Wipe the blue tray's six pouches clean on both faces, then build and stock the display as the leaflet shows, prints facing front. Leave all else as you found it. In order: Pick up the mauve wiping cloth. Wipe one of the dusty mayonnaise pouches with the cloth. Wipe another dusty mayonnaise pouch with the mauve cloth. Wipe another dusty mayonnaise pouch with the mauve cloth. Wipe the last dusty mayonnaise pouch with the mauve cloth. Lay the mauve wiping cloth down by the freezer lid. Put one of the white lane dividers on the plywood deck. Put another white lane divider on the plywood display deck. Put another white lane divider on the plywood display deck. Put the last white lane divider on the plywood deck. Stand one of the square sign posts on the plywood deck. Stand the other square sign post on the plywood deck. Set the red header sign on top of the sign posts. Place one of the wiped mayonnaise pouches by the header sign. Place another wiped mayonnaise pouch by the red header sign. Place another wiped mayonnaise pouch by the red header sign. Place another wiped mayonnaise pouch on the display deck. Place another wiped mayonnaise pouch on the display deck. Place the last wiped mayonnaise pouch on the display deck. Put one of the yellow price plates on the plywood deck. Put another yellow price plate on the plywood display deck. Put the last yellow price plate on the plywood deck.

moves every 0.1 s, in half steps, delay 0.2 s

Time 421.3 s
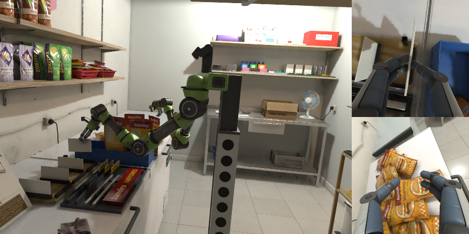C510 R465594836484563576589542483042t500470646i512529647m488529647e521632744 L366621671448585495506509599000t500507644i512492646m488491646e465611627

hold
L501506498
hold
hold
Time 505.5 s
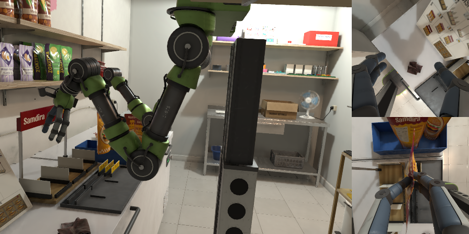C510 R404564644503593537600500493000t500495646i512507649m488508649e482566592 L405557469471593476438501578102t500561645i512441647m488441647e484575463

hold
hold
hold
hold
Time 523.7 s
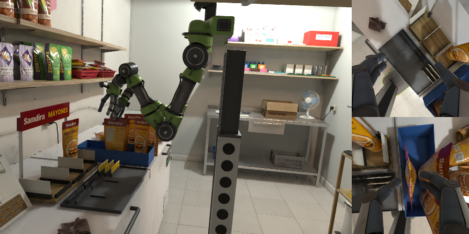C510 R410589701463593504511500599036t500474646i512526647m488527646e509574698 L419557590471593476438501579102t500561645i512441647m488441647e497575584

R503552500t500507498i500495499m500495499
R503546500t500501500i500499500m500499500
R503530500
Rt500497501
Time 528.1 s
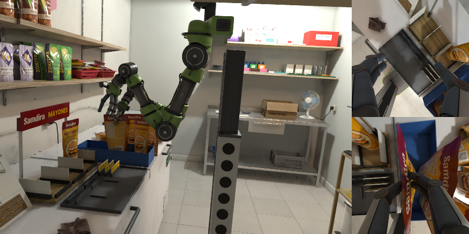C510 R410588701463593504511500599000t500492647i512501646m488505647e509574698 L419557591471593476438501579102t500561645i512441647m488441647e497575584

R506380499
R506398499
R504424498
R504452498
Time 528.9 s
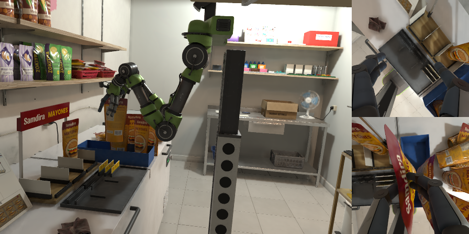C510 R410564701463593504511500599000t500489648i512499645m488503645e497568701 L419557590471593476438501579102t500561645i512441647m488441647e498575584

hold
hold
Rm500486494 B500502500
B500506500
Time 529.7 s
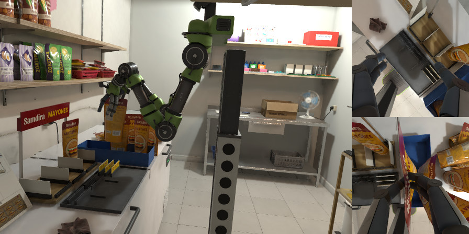C510 R410564697463593504511500599000t500489648i512499645m488503646e497568696 L419557587471593476438501579102t500561645i512441647m488441647e497575580

B500537500
B500542500
B500547500
R504492498 B500551500
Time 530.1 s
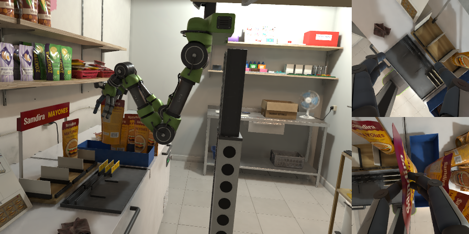C510 R408564681463593504511500599000t500489648i512500646m488503646e495568681 L417557571471593476438501579102t500561645i512441647m488441647e495575564

B500556500
B500559500
R504492495500500503500 B500562500
B499565500
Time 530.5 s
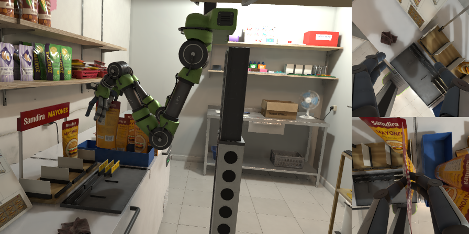C510 R405564658463593504511500599000t500489648i512501646m488502644e492568657 L414557547471593476438501579102t500561645i512441647m488441647e492575541

Rm500488495 B499568500
B500569500
B500569500
B500570500
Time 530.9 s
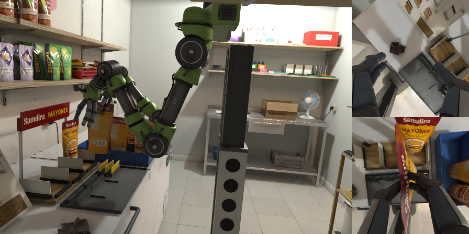C510 R402564629463593504511500599000t500489648i512501646m488501644e489569629 L410557518471593476438501579102t500561645i512441647m488441647e489575512

B500570500
R504490498 B500568500
B499566501
B500564501
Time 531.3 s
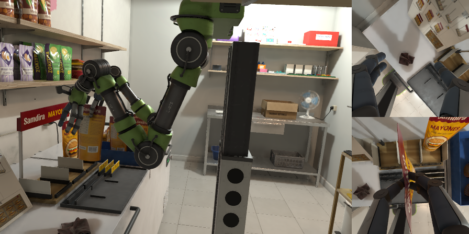C510 R398564598463593504511500599000t500489648i512501647m488501644e485569599 L406557488471593476438501579102t500561645i512441647m488441647e485575482

B500562500
B500559499
B500555500
B500550500
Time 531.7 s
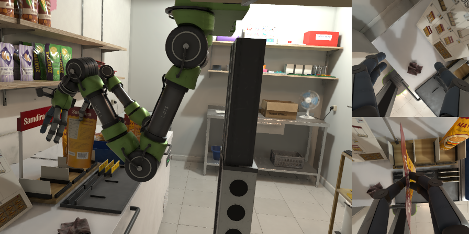C510 R395564571463593504511500599000t500490648i512503647m488502645e482568572 L403557461471593476438501579102t500561645i512441647m488441647e482575455

B500545500
B500540500
B500534500
B500528500
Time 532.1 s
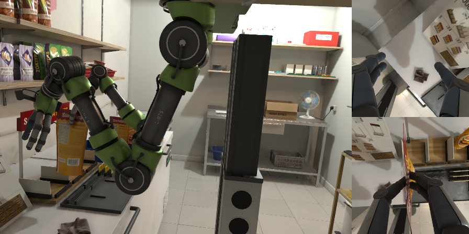C510 R392564551463593504511500599000t500489648i512502647m488502645e479568552 L401557440471593476438501579102t500561645i512441647m488441647e479575435

B500523500
B500517500
B500510500
hold
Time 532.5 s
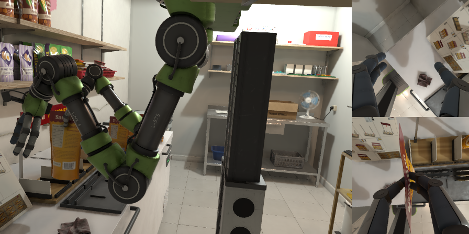C510 R391564541463593504511500599000t500489648i512502647m488502644e478568541 L399557430471593476438501579102t500561645i512441647m488441647e478575425

hold
hold
hold
R504492501500502500500
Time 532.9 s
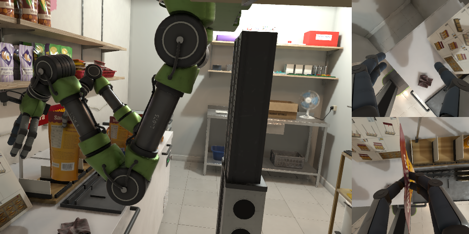C510 R391564541463593504511500599000t500489648i512502647m488501644e478569541 L399557430471593476438501579102t500561645i512441647m488441647e478575424

R506490502500506500500
R507490511500512500500
R509492523499518502500
R511492537499526502500
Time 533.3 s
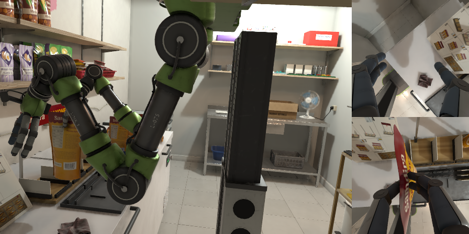C510 R391564541463593505513500599000t500489648i512502647m488502645e478569541 L399557430471593476438501579102t500561645i512441647m488441647e478575424

R510492547499534502500
R511492559500542500500
R511492566500548500500
R513492573502552501500
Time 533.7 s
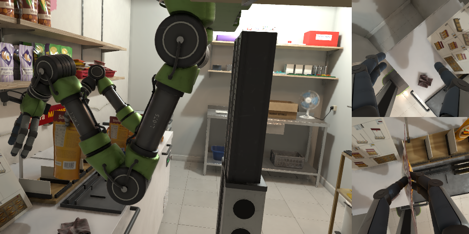C510 R392564549464593511531500595000t500489648i512502647m488503646e480569542 L400557430471593476438501579102t500561645i512441647m488441647e478575424

R514492577502556501500
R515492580502558501500
R515490580500558500500
R515490580499558502500
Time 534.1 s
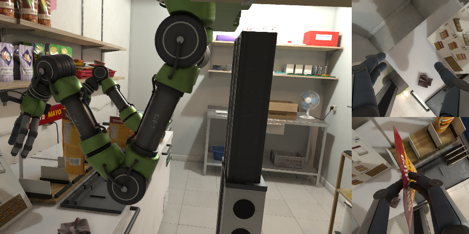C510 R394565562470593522559500581000t500489648i512503647m488504646e482570543 L399557430471593476438501579102t500561645i512441647m488441647e478575424

R513490581500558503500m500485492
R512492580502560501500
R513492581502560501500
R513492578502558501500
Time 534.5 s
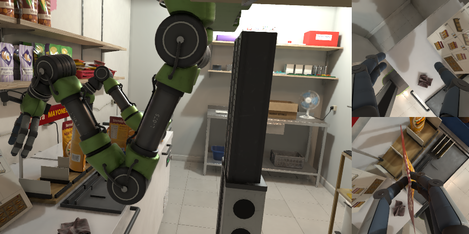C510 R395564576479593530582500557000t500490647i512504647m488504647e482570546 L399557430471593476438501579102t500561645i512441647m488441647e478575424

R513490578502558501500
R512490577502556501500
R511490571500552500500
R510490563502546501500
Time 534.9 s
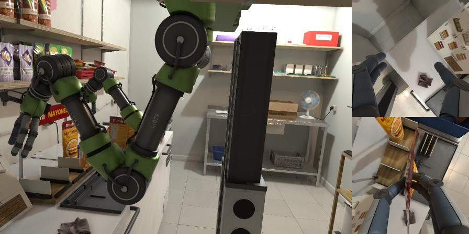C510 R397565590490593536596500526000t500490647i512503647m488504647e480568548 L400557430471593476438501579102t500561645i512441647m488441647e478575424

R510490554502540501500
R508490543502532501500
R507492532502526501500
R506490521502518501500
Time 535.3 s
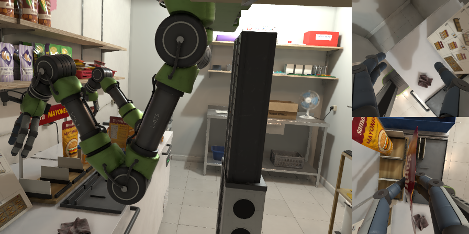C510 R399565601499593537600500502000t500490647i512503647m488504647e478567551 L399557430471593476438501579102t500561645i512441647m488441647e478575424

R505490512502512501500
hold
R503490500
hold
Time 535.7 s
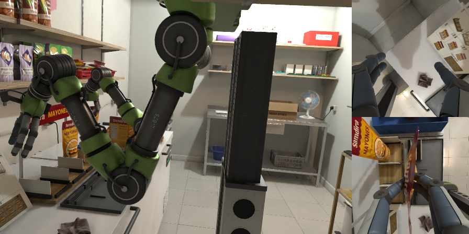C510 R399565604502593537600500493000t500490647i512504647m488504647e477566552 L400557430471593476438501579102t500561645i512441647m488441647e478575424

hold
hold
hold
hold
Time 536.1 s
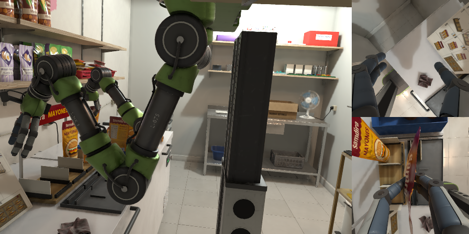C510 R399565605502593537600500493000t500490647i512503647m488504647e477566552 L399557430471593476438501579102t500561645i512441647m488441647e478575424

R504490493
R505488491
hold
hold
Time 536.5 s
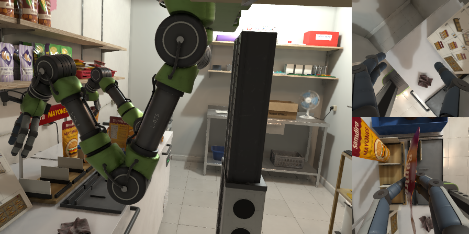C510 R399565604502593537600500493000t500490647i512503647m488504647e477566552 L400557430471593476438501579102t500561645i512441647m488441647e478575424

hold
hold
hold
hold
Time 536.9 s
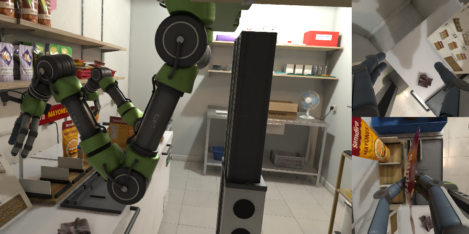C510 R399564604502593537600500493000t500490647i512504647m488504646e477566552 L399557430471593476438501579102t500561645i512441647m488441647e478575424

R497492497
R490494497500502503500
R476498498501502506500
R464500499502502507500
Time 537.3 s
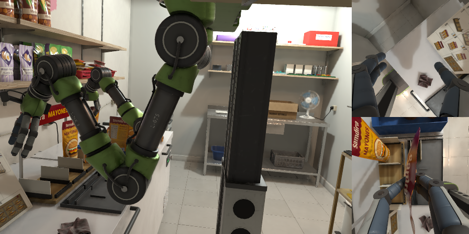C510 R398565604502593537600501493000t500490648i512503647m488503646e477566552 L400557430471593476438501579102t500561645i512441647m488441647e478575424

R450502501504500511500
R438504500503502515500
R422508500503502518500m500489495
R409510503502502520500
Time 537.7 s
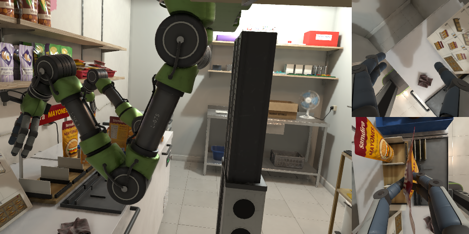C510 R389567605497593538599507492000t500489648i512503646m488500644e474564552 L399557430471593476438501579102t500561645i512441647m488441647e478575424

R399512503502502523500
R395514504504502524500
R398520504504504524500
R404524504504502524500
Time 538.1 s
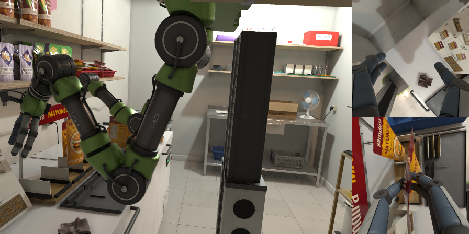C510 R374570606489592539598516490000t500488648i512501646m488500644e469561553 L399557430471593476438501579102t500561645i512441647m488441647e478575424

R415530503503502521500
R426534501503502518500
R442534501503502515500
R453532500503500513500
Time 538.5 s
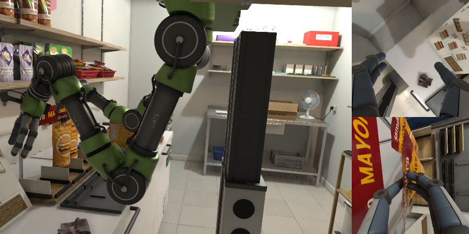C510 R358577608479589540596527489000t500487649i512500644m488499644e464557553 L399557430471593476438501579102t500561645i512441647m488441647e478575424

R470530499501500508500
R483526499501500506500t500529484i500487496
R494518498501500506500
R500512497i500486494
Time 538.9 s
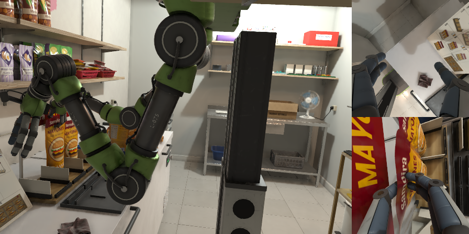C510 R351584608476588541594531489000t500487649i512500644m488500644e461555553 L399557430471593476438501579102t500561645i512441647m488441647e478575424

R504514495
R504520495
R504526495
R503526497
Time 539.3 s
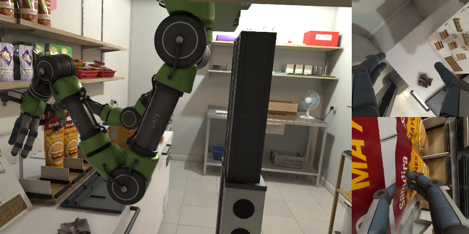C510 R350588608474588541594533489000t500489648i512501647m488502645e462556553 L400557430471593476438501579102t500561645i512441647m488441647e478575424

R504516495m500486493
Ri500480490
Rt500523487
hold
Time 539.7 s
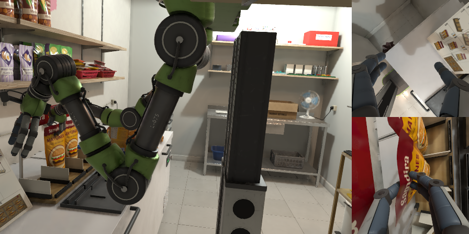C510 R350592608474587541594533489000t500492646i512505649m488506647e462556553 L399557430471593476438501579102t500561645i512441647m488441647e478575424

Rm500482491
hold
Ri500477488
Rt500517491
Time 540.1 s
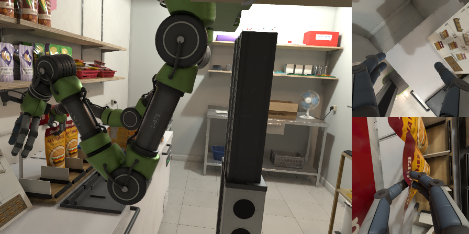C510 R350592608474587541594533489000t500497643i512509650m488509649e462556553 L400557430471593476438501579102t500561645i512441647m488441647e478575424

R504498498m500479489
Rt500513494
Rt500510496
Ri500473486
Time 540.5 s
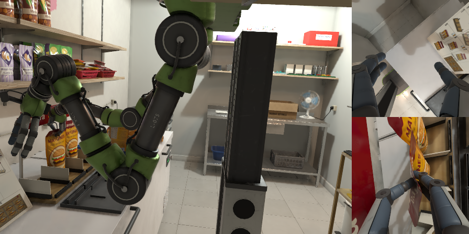C510 R350592608474587541594533489000t500504639i512511651m488511649e462556553 L400557430471593476438501579102t500561645i512441647m488441647e478575424

Rm500475488
hold
hold
hold
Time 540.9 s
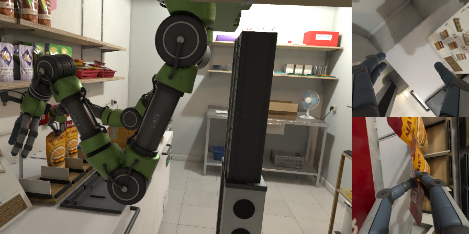C510 R350592608474587541594533489000t500504640i512512651m488512650e462556553 L400557430471593476438501579102t500561645i512441647m488441647e478575424

hold
hold
hold
hold
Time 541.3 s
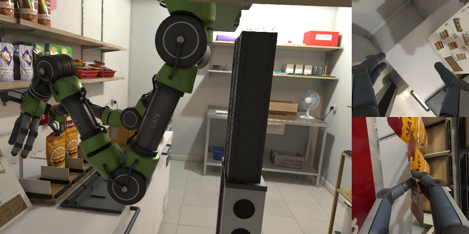C510 R350592608474587541594533489000t500504640i512512651m488511650e462556553 L400557430471593476438501579102t500561645i512441647m488441647e478575424

hold
hold
hold
hold
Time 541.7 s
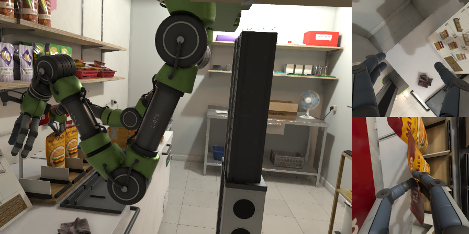C510 R350592608474587541594533489000t500504640i512512651m488511650e462556553 L400557430471593476438501579102t500561645i512441647m488441647e478575424

hold
hold
hold
hold
